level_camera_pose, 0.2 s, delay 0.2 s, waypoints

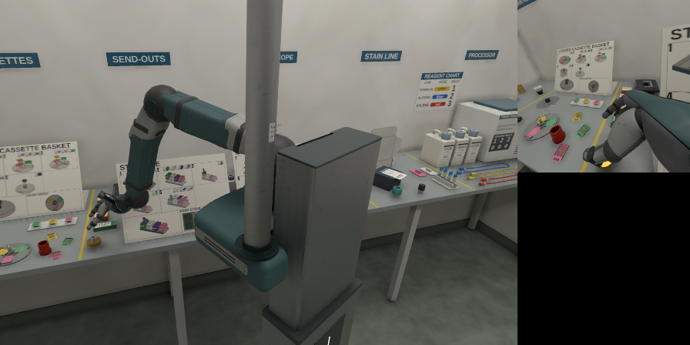R -573 681 994, -70 67 -26, -35 1 94, 43, tips 15 7 125, 15 86 125, 7 44 74. Base. Camera 796, 1 43 90, 100 -3 0
R357670498430567474465501594043t500500500i500500500m500500500 B500500500

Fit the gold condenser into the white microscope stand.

R356678499430566474466501594041t500501500i500500501
